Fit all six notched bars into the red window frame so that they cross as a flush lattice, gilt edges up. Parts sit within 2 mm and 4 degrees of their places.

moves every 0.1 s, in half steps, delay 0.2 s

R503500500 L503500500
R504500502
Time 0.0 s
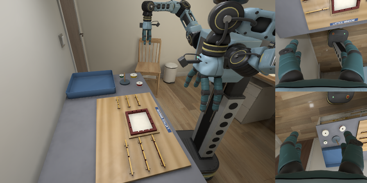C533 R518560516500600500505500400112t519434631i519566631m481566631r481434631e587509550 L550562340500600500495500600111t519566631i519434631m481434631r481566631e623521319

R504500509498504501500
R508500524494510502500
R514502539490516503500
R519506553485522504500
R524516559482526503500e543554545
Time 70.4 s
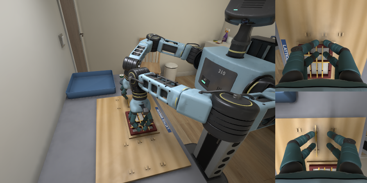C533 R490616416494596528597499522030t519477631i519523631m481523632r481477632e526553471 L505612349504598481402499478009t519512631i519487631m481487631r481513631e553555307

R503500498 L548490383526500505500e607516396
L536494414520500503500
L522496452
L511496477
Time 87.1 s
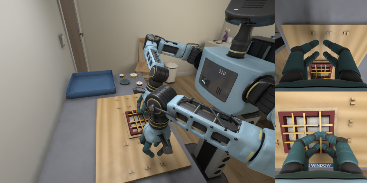C533 R507619382468594493478500598000t519494629i519504629m481506631r481492631e523552461 L515610323500600502402500478009t519513631i519487631m481487631r481513631e578557277

Rt500508496i500486492m500481490r500519490
R498502501t500501500i500495498m500491496r500510496
R498502501500500503500t500498501i500500499m500495498r500506498
R501504502t500499500
hold
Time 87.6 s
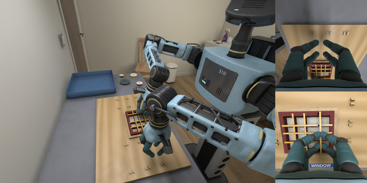C533 R507619382467594493478500598000t519492630i519504630m481507631r481491631e523552461 L515610323500600502402500478009t519513631i519487631m481487631r481513631e578557277

hold
R501506502t500508497i500488494m500483492r500517492
Rt500515492i500478486m500473484r500527484
Rt500515492i500478486m500472483r500528483
Rt500508496i500487493m500481490r500519490
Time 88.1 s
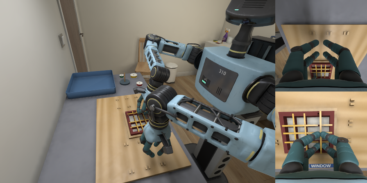C533 R507619382466594492478500598000t519493629i519504629m481507631r481492631e523552461 L515610323500600502402500478009t519513631i519487631m481487631r481513631e578557277

R501504502t500501500i500497499m500490496r500510496
Rt500497501i500502501m500495498r500506498
Rr500506498
Ri500501500
R501502502t500503498i500495497m500489495r500511495
R501500502t500512494i500483490m500478488r500522488
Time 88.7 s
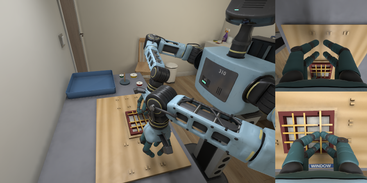C533 R507619382466594492478500598000t519492629i519503628m481507631r481492631e523552461 L515610323500600502402500478009t519513631i519487631m481487631r481513631e578557277

R501498502t500518490i500475483m500469479r500531480
Rt500511495i500484490m500476486r500524487
R500498500t500504498i500493496m500485493r500515493
Rt500497501i500503501m500494498r500505498
R498500501m500494498
R498500501t500498501r500506498
Rt500503499i500495498m500489495r500511495
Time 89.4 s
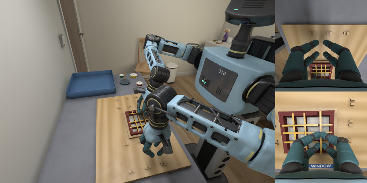C533 R507619382466594493478500598000t519491629i519505628m481508632r481491631e523552461 L515610323500600502402500478009t519513631i519487631m481487631r481513631e578557277

Rt500512495i500483491m500478488r500522488
R498502501t500518490i500475483m500468479r500532480
Rt500514492i500480487m500472482r500528483
R501502502t500507497i500489494m500481490r500519490
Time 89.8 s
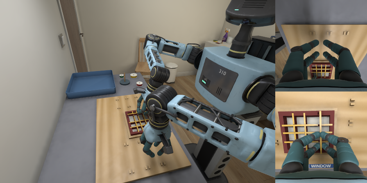C533 R507619382466594492478500598000t519493628i519503628m481507631r481492631e523552461 L515610323500600502402500478009t519513631i519487631m481487631r481513631e578557277

Rt500500501i500499499m500490495r500510496
R501504502t500497501i500503501m500494498r500505498
Ri500503501r500506498
hold
Rt500507497i500490495m500483492r500517492
Rt500515492i500479487m500473483r500527484
Rt500517491i500476484m500469479r500531480
Rt500510495i500485491m500476486r500524487
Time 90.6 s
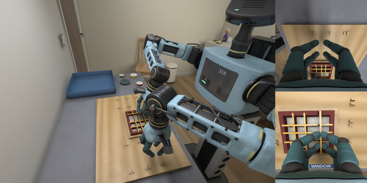C533 R507619382466594492478500598000t519491629i519505628m481508632r481491631e523552461 L515610323500600502402500478009t519513631i519487631m481487631r481513631e578557277

Rt500503499i500494497m500486493r500515493
Rt500497502i500503502m500495498r500505498
Ri500503502
Rr500506498
hold
R501500502i500502500m500496498r500504498
R501498502t500497500i500506501m500501499r500500499
Rt500495501i500509502m500505500r500496500
Ri500508502m500505500r500496500
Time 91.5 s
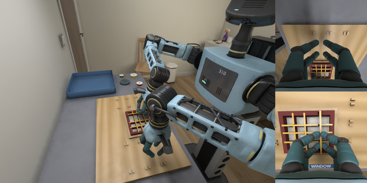C533 R507619382466594492478500598001t519489630i519506629m481508631r481491631e523552461 L515610323500600502402500478009t519513631i519487631m481487631r481513631e578557277

R501494502m500505500r500496500
R500490500m500502500r500496501
R492490499t500501500i500501500
R483492497i500499500r500499500
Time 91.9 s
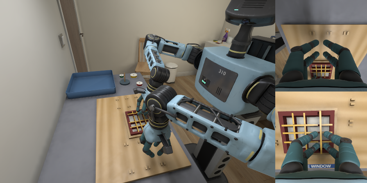C533 R507619382466594492478500598013t519485631i519515631m481514631r481487631e523552461 L515610323500600502402500478009t519513631i519487631m481487631r481513631e578557277

R475496496i500499500
R471498494r500501500
R476500495i500499500
hold
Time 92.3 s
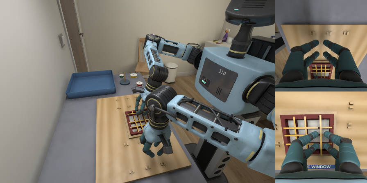C533 R504618382466594493478500598012t519486631i519514631m481514631r481486631e523552461 L515610323500600502402500478009t519513631i519487631m481487631r481513631e578557277

R494500499
hold
hold
hold
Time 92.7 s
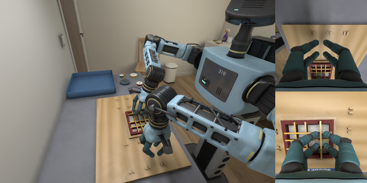C533 R501618381466594493478500598011t519486631i519514631m481514631r481486631e523552460 L515610323500600502402500478009t519513631i519487631m481487631r481513631e578557277

Rt500504500i500495500m500495500r500506500
hold
Rt500504500i500495500m500495500r500506500
Rt500504500i500495500m500495500r500506500
Rt500504500i500495500m500499499r500501499
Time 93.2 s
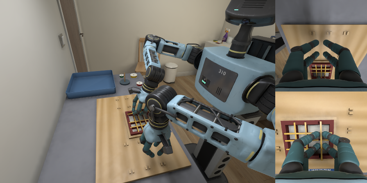C533 R501618381466594492478500598003t519490631i519509631m481510631r481491632e523552460 L515610323500600502402500478009t519513631i519487631m481487631r481513631e578557277

Rt500504500m500500499r500500499
Rt500501499i500497498m500494497r500506497
Rt500504498i500492496m500489496r500512496
Rt500502499i500496498m500492498r500508498
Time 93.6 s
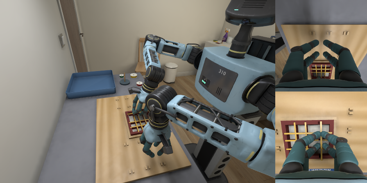C533 R501618381466594492478500598000t519493631i519506632m481510631r481491632e523552460 L515610323500600502402500478009t519513631i519487631m481487631r481513631e578557277

Rt500502499m500493498
Rr500507497
hold
hold
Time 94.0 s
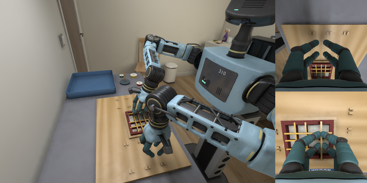C533 R501618381466594492478500598000t519493631i519506631m481509632r481492632e523552460 L515610323500600502402500478009t519513631i519487631m481487631r481513631e578557277

R503498498
R505496496500498500500
R505498496
R503500498
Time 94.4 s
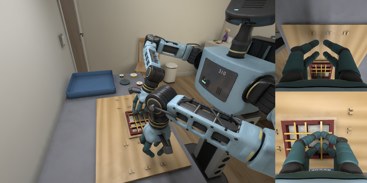C533 R501618380466594492478500598000t519493631i519506631m481509632r481492632e523552460 L515610323500600502402500478009t519513631i519487631m481487631r481513631e578557277

R502502499
R500502500
hold
R498502501
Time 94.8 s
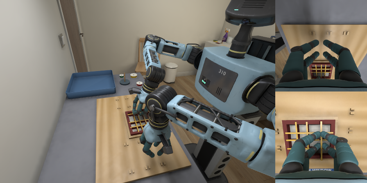C533 R501618380466594492477500597000t519493631i519506631m481509632r481492632e523552459 L515610323500600502402500478009t519513631i519487631m481487631r481513631e578557277

hold
R497502500
hold
Rr500507497
hold
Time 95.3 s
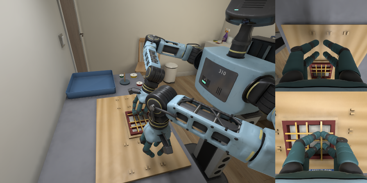C533 R501618380466594492477500597000t519493631i519506631m481509632r481492632e523552459 L515610323500600502402500478009t519513631i519487631m481487631r481513631e578557277

R502500503
R504502502
R505504504
hold
hold
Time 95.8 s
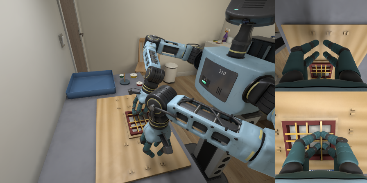C533 R501618380466594492477500597000t519493631i519506631m481509632r481492632e523552459 L515610323500600502402500478009t519513631i519487631m481487631r481513631e578557277

hold
hold
Rt500501499i500497498
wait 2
R501502502t500502499
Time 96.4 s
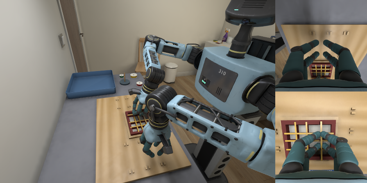C533 R501619380466594492477500597000t519492630i519505630m481509632r481492632e523553459 L515610323500600502402500478009t519513631i519487631m481487631r481513631e578557277

R500506500
R502506499
R502504499
R503502498
hold
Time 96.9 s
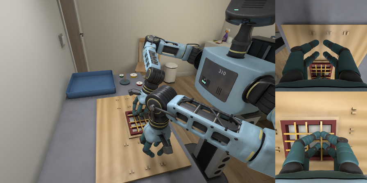C533 R501620380466594492477500597000t519492630i519506630m481509632r481492632e523553459 L515610323500600502402500478009t519513631i519487631m481487631r481513631e578557277

R503502498
R500502497
R500502497
R500502497
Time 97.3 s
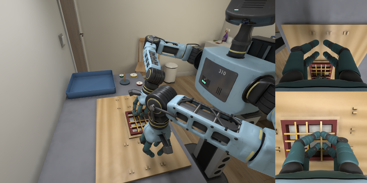C533 R501620379466594492477500597000t519492630i519506630m481509632r481493632e523553459 L515610323500600502402500478009t519513631i519487631m481487631r481513631e578557277

hold
R501500502
R502500503
R501502504
hold
R500502507
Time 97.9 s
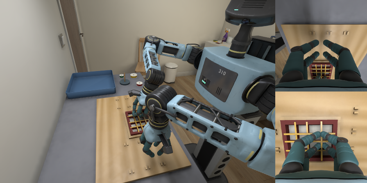C533 R501620379466594492477500597000t519492630i519506630m481510632r481493632e522553458 L515610323500600502402500478009t519513631i519487631m481487631r481513631e578557277

hold
hold
R501500504
hold
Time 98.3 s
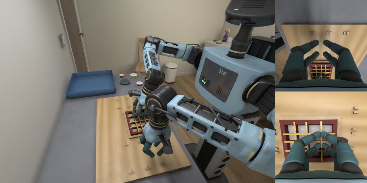C533 R501621379466594492477500597000t519492630i519506630m481509632r481492632e522554459 L515610322500600502402500478009t519513631i519487631m481487631r481513631e578557277

hold
R501500502t500502500i500497499m500494497r500507497
R502500499t500499500i500501500m500497498r500503498
Rt500496501i500505501m500502499r500498499
Rt500495501i500507501m500504500r500495500
R503494500r500495500
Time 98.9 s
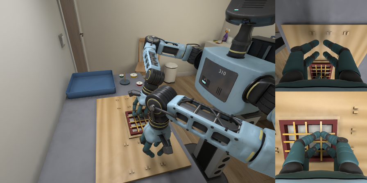C533 R501621379466594492477500597000t519492630i519506630m481509631r481491632e522554459 L515610323500600502402500478009t519513631i519487631m481487631r481513631e578557277

R503488500t500498500r500497500
R503480500
R501472502
R501468502
